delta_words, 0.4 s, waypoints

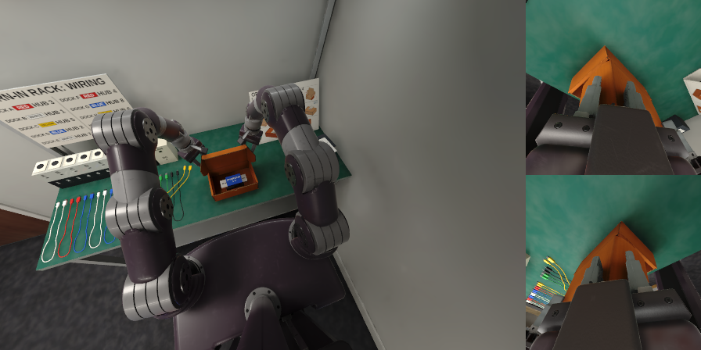R -72 677 542, -20 98 -2, 93 18 -31, 40. L -283 678 470, 17 98 11, 54 -18 82, 39. Base. Camera 1655, 0 86 50, 100 0 0

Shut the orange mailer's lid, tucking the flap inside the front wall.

R right 2 down 8 near 27 tipaway 1 cw 17 tipleft 2 close 12 L right 14 down 7 near 23 tipaway 2 ccw 18 tipright 1 close 11 B500500500
